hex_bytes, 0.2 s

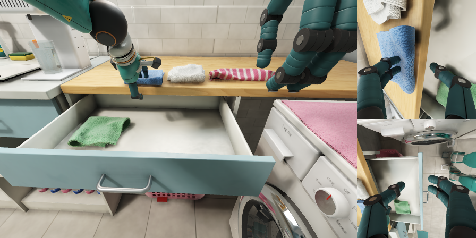R 120 48 194, 0 99 14, -4 14 -99, 47, tips 0 -33 146, 12 32 147, -12 32 147. L -124 183 483, 3 75 66, -3 66 -75, 61, tips 0 37 146, 12 -41 146, -12 -41 147. Base. Head 0 33. Camera 1063, 0 54 84, 100 0 0

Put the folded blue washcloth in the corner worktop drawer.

8008008008008008009F48008008008008008008008008008028017DF8008008009778007DB800800822801800818801800800800800800
